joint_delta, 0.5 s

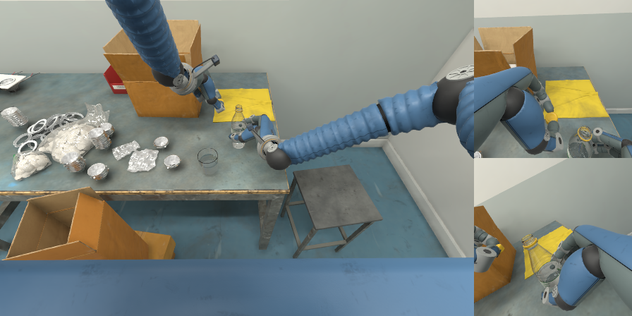R joints 84 24 52 99 -5 59 9, 780 -14 87, 48 68 -55, 82 -57 2, 53, tips 28 35 198, 37 113 200, 7 115 200, -22 107 193. L joints 128 -15 0 97 -29 20 72, 813 63 208, 14 -46 -88, -96 -26 -1, 12, tips 30 -48 176, 32 -100 179, 11 -72 102, -18 -69 90. Torso joints 312. Camera 100 -2 711, 64 0 -77, -1 -100 0

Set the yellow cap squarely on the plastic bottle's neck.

R501500500500502501499485t501530493i500482496m500491498r500498500 L574397527557806445398488t501493498i501506498m500500500r500500500
